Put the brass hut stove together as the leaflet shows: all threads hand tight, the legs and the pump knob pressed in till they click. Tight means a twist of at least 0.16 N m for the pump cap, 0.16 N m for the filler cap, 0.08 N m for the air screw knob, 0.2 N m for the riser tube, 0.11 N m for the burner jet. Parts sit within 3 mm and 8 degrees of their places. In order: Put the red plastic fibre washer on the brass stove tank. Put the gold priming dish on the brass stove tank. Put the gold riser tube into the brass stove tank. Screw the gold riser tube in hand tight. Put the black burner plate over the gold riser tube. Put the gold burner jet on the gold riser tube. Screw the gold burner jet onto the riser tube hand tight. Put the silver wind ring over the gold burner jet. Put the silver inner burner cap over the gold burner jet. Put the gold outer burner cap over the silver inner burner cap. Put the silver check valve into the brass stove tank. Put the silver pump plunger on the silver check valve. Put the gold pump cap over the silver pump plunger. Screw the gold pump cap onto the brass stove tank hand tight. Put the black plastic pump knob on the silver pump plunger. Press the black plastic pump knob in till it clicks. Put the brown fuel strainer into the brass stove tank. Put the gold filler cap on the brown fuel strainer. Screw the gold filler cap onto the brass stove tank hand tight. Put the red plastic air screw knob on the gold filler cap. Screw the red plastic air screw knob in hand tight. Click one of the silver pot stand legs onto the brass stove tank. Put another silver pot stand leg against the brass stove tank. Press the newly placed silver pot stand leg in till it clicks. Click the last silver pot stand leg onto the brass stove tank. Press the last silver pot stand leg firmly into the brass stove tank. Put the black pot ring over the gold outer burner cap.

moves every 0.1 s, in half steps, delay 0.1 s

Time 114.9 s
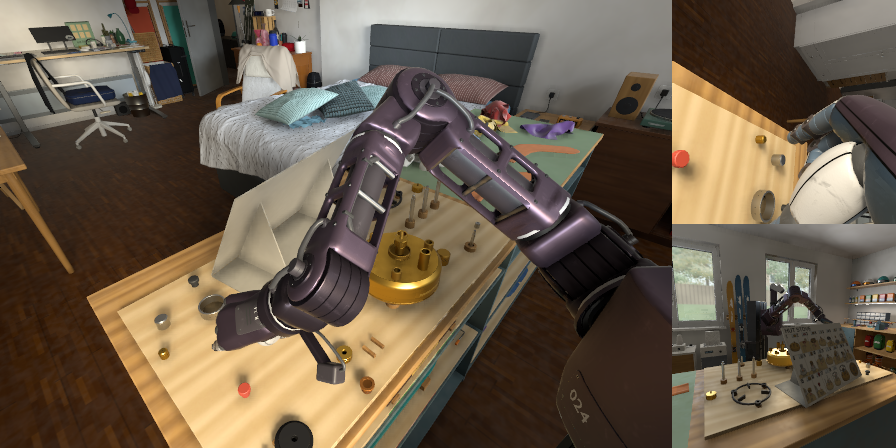C535 R469597320490587549402500479059t513490603i513587604m505537562r492533555l482533550e525532360

hold
hold
B500500500
hold
hold
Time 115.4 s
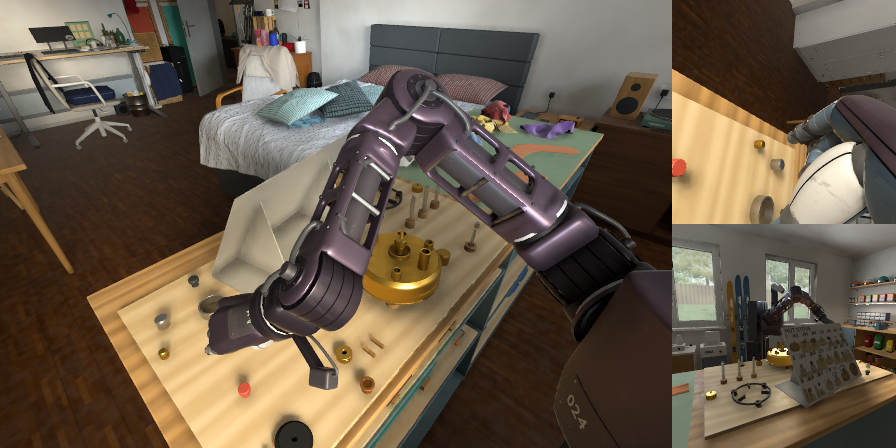C535 R468597319490587548402500479059t513490603i513587604m505537562r492533555l482533550e524532359

hold
hold
hold
hold
hold
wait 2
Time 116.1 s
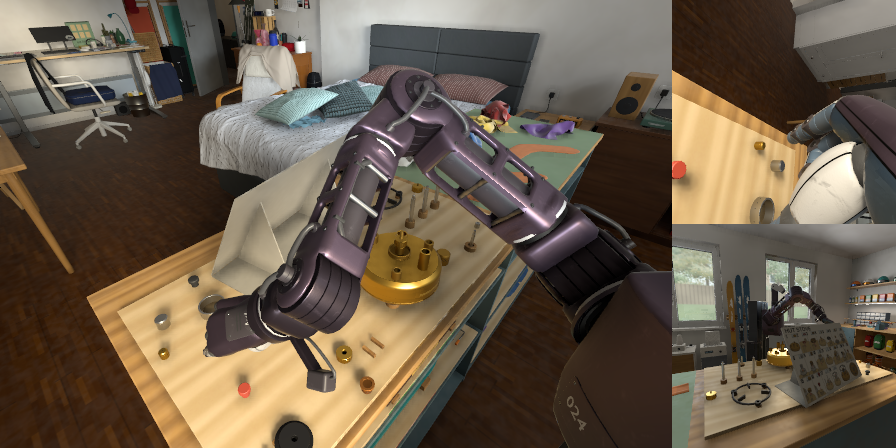C535 R468597319490587549402500479059t513490603i513587604m505537562r492533555l482533550e523532358

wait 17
R512500492494486500500t500503501i500497501
R524504486484468500500t500509501i500495501
R540516480474448500500i500495501
R552532474466432496500t500506500i500497500
R558554468462420490500t500504500i500500499
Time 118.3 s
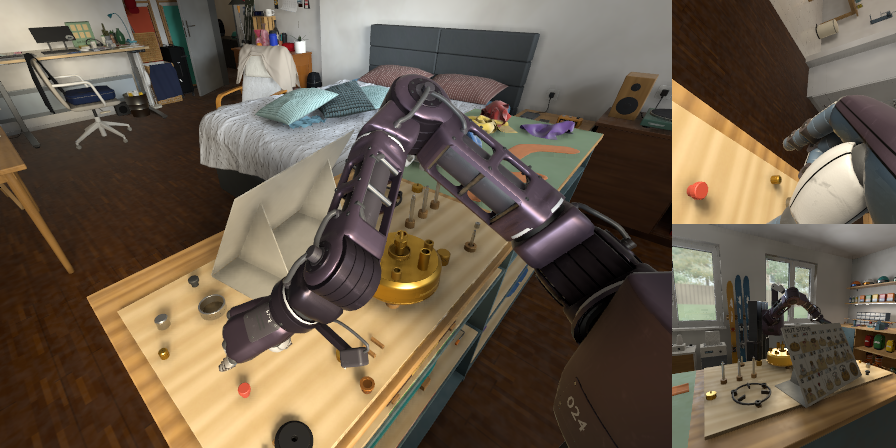C535 R473600315479592532412496453047t513498604i513579607m505537562r492533555l482533550e527536368

R556572468462418484500i500502498e529588584
R546588472468430484500e512590554
R532594478476450488500e498580530
R518582486488472492500t500501500i500502500e490560512
R508558494496488496500t499500500i500498500e490538502
